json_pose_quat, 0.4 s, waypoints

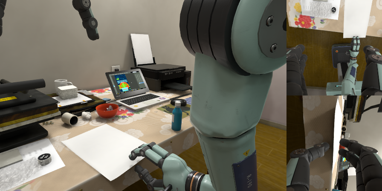R 537 -28 4, 98 -5 -18, 18 -1 98, 26, tips 0 -25 177, 15 23 178, -15 23 178. L 592 162 388, 0 0 -100, 0 -100 0, 152, tips 0 92 177, 15 -91 178, -15 -91 178. Camera 238 325 362, 60 -75 -29, -78 -63 1
{"right": {"position": [0.537, -0.028, 0.004], "rotation": [0.464, 0.557, 0.528, 0.443], "gripper": 0.026, "thumb": [0.000, -0.025, 0.177], "index": [0.015, 0.023, 0.178], "middle": [-0.015, 0.023, 0.178]}, "left": {"position": [0.592, 0.162, 0.388], "rotation": [0.000, -1.000, 0.000, 0.000], "gripper": 0.152, "thumb": [0.000, 0.092, 0.177], "index": [0.015, -0.091, 0.178], "middle": [-0.015, -0.091, 0.178]}}

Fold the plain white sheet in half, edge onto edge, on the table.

{"right": {"position": [0.555, -0.029, 0.003], "rotation": [0.465, 0.557, 0.528, 0.442]}}
